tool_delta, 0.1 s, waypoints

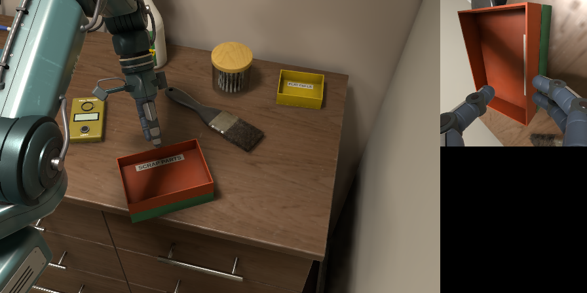R -119 705 583, 18 82 -54, -25 57 78, 37, tips 0 -26 122, 10 25 123, -10 25 123. Camera 802, 0 78 62, 100 -1 0

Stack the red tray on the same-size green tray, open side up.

R499483476500500500501t500500500i500501500m500501500
